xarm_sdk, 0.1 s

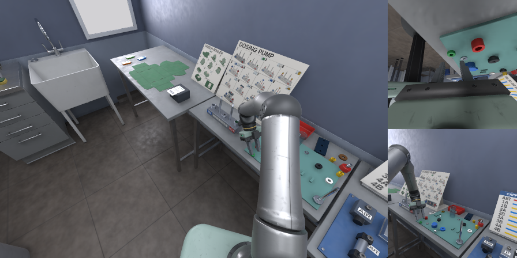R 544 -27 41, -50 -40 -77, 63 -78 0, 36. Base. Camera 9 169 729, 65 17 -74, 25 -97 0
arm.set_servo_cartesian([544.3, -26.8, 41.4, 179.9, 40.0, 38.8])
arm.set_gripper_position(277)
base.move(0.0, 0.0, 0.0)

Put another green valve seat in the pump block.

arm.set_servo_cartesian([544.3, -26.8, 30.4, 179.9, 40.0, 38.8])
base.move(-0.1, 0.0, 0.0)
